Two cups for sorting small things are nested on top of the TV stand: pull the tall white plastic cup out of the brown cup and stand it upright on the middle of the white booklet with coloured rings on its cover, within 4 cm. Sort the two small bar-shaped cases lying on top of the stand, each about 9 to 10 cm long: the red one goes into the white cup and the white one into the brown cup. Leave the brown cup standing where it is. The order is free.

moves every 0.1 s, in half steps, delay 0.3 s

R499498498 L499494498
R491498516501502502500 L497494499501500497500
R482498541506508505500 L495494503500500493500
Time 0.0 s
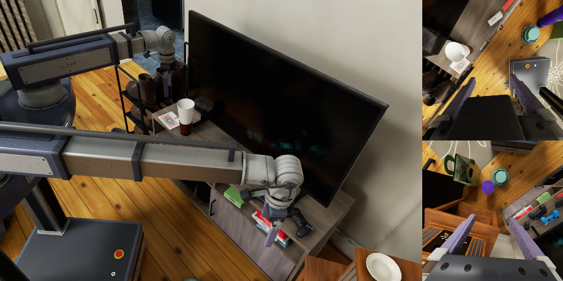C544 R551683354500600500504500600080e524620353 L464683520500600500496500400080e442620503

R473498573508512509500 L494494512500498486500
R466496594511516512500 L494492519500498478500
R459494609512518514500 L493488522501498473500
R458492612512518514500 L494486523501498473500
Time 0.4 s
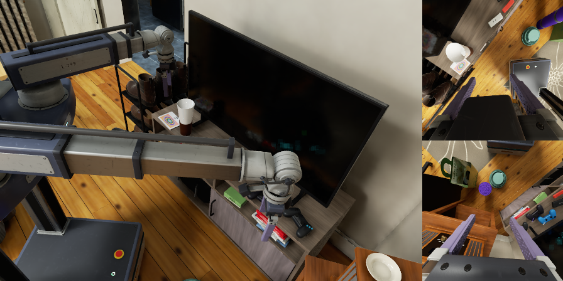C544 R549683360497600502508498600080e524620356 L463683520503600500496500400080e441620503

R458492612512518514500 L498482526501498473500
R461490612513518515500 L499480527501498473500
R461488612515518514500 L499478527502498472500
R462488609515518514500 L499474527502498472500
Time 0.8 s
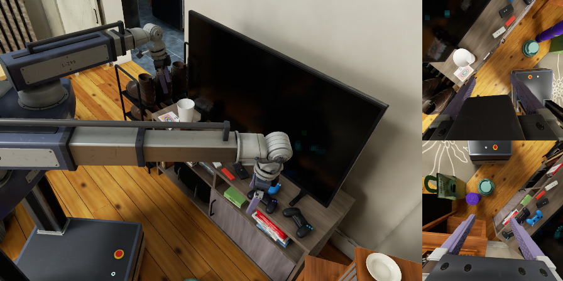C544 R542682382489599510520492598080e522620370 L463682525521598500498500400080e431620506

R460486611512518514500 L499472527501498473500
R460484611512518514500 L498470528501498473500
R460482611512518514500 L499466530501498473500
R462480609513518515500 L499462530502498472500
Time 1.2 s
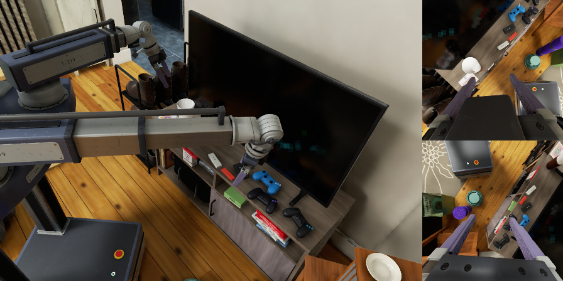C544 R534681405481596521534486593080e519620384 L463678532540592501499501400080e422620509

R462480609513516515500 L499462527501498473500
R463480611513518515500 L499460527501496473500
R463478611512518514500 L499456530501496473500
R462476609512518514500 L499454530502498472500
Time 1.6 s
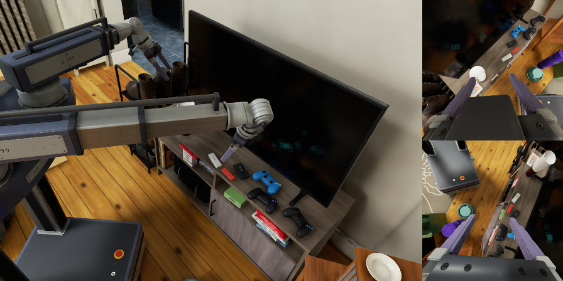C544 R526678429475592531547483587080e516620399 L463672538557582502501501400080e413620513

R461476612512518514500 L499450530502498472500
R462476609512518514500 L499450530501498473500
R462474609513518515500 L499448530499496471500
R463472608513518515500 L499446530502496472500
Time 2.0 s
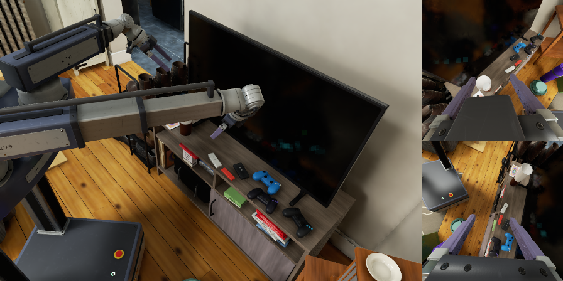C544 R519674452470586542559482579080e513620413 L463664544571570503503501400080e406620517

R463472608513518515500 L501446529502498472500
R463472608512518514500 L502444530502498472500
R463470608512516514500 L504442531501498473500
R463468608512516514500 L505440528501496473500
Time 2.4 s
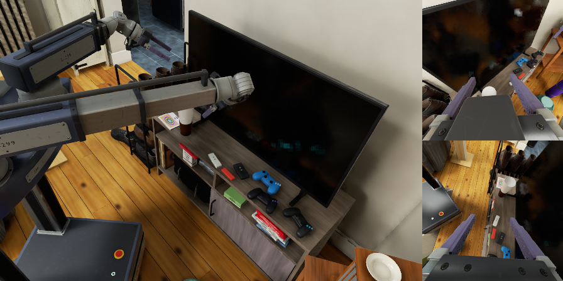C544 R512670475468579552571483569080e508620428 L464655551584554505505501400080e401620522

R465468607512518514500 L505442525502496474500
R462468609510518515500 L503446522501498477500
R460468608510518515500 L503458518500498483500
R462466607510518515500 L501468512501498487500
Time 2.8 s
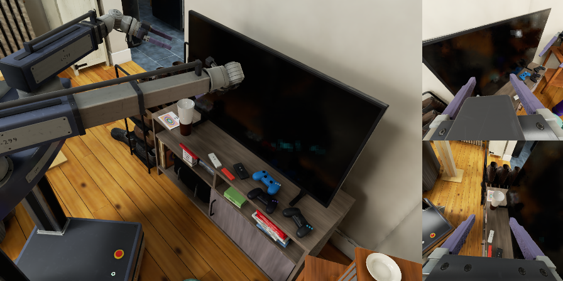C544 R504665498467571562580486559080e503620442 L465644557592537507507500400080e397620527

R461466605512518514500 L501478504
R458466605512518514500 L498486501501500497500
R456466601510518515500
R454466598510516515500
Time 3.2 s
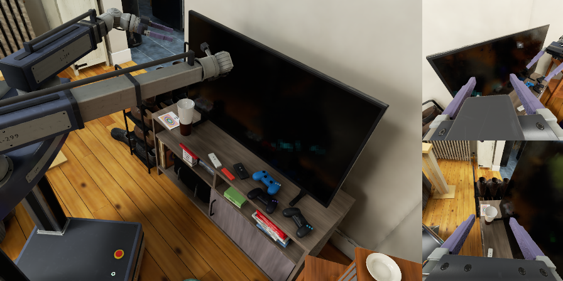C544 R497660521468563571588492547080e496620457 L466637561596527509509500400080e396620530

R458470583508514511500 L498494497
R466476560507512507500
R478480532505508504500
R489486512502502503500
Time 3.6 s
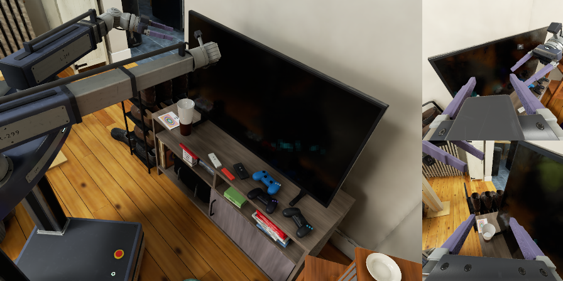C544 R489656540471555578593497537080e487620472 L466637561596526508509500400080e396620530

hold
hold
hold
hold
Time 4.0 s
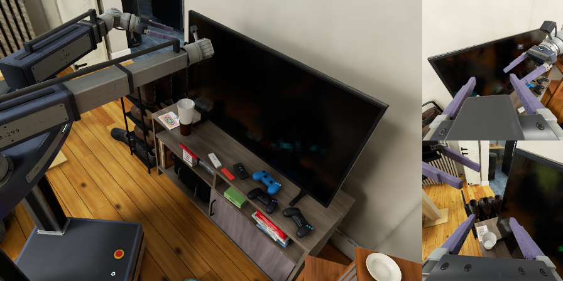C544 R485653549473551581595500532080e482620478 L466637561596526508509500400080e396620530

hold
R498494497 L496496498
R498500497 L496500498
R498508497e511514516 L499508498e511514516
R497516499e511522516 L499516498e513522518
R497522499e511528516 L499522498e511528516
R499528498e511534516 L496528498e510534518
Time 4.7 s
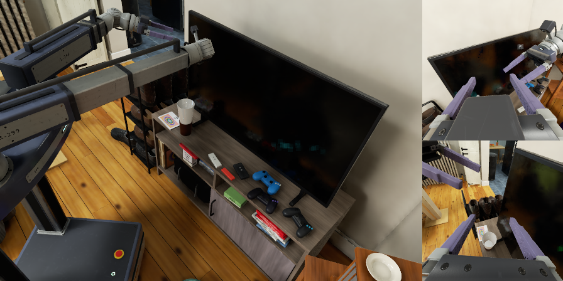C544 R485654549473552581595500532080e482620478 L466637561596526508509500400080e396620530

R498534497e512540514 L496534498e511540516
R498540497e511544516 L498542497e511544516
R499546498e510546518 L499546498e513546518
R499552498e511548519 L499552498e513548518
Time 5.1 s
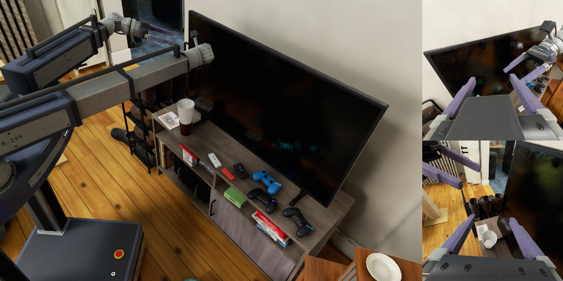C544 R485659549473552581595500532080e482626478 L466643561596526508509500400080e396626530

R497552499e511546519 L497552499e513546518
R496548498e510546518 L496550498e511546516
R498544497e510546515 L496546498e510546515
R498546497e510546515 L498546497e510546515
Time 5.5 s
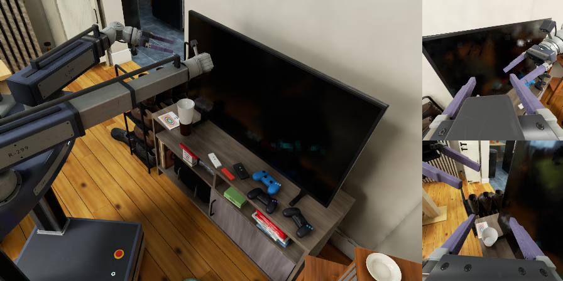C544 R485669549473553581595500532080e482636478 L466653561596527508509500400080e397636530

R499544498e510546515 L499544498e511546516
R499544498e510546515 L499544498e511546516
R499546498e510546515 L496548498e511546516
R499548498e510546515 L496548498e510546515
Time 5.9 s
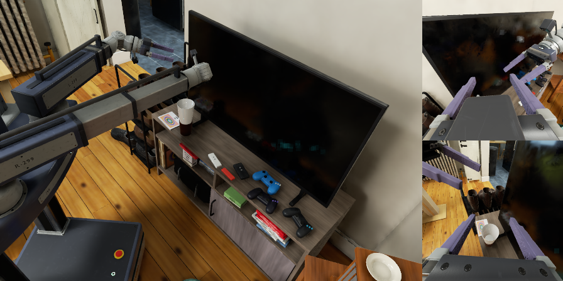C544 R485678549473553580595500532080e482646478 L466662561596527508509500400080e397646530

R497544499e510546515 L496544498e509546516
R498544497e509546513 L499544498e510546515
R498544497e509546513 L499546498e510546515
R499546498e510546515 L499546498e510546515
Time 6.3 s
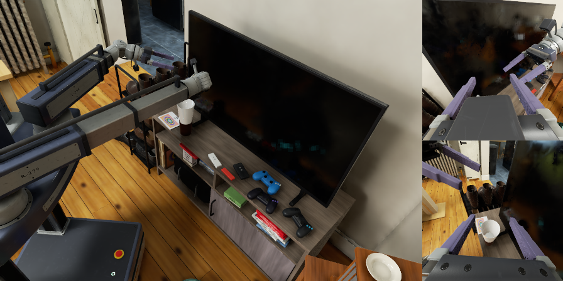C544 R485690549473553580595500532080e482656479 L466674561596528508509500400080e397656530

R499548498e510546515 L496548498e510546515
R499548498e510546515 L496548498e510546515
R499544498e509546513 L499544498e510546515
R499544498e509546513 L499544498e510546515
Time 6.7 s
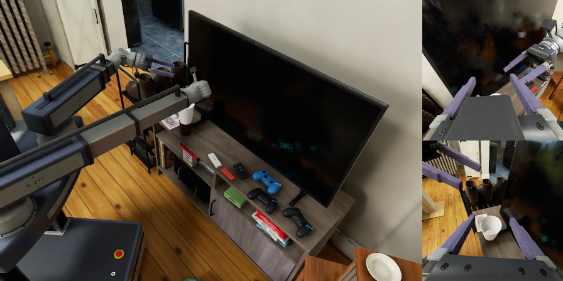C544 R485700549473553580595500532080e482666479 L466684561596528508509500400080e397666530

R499544498e509546513 L499544498e510546515
R498546497e509546513 L497546499e509546513
R496546498e509546513 L497546499e510546515
R497546499e509546513 L496546498e509546513
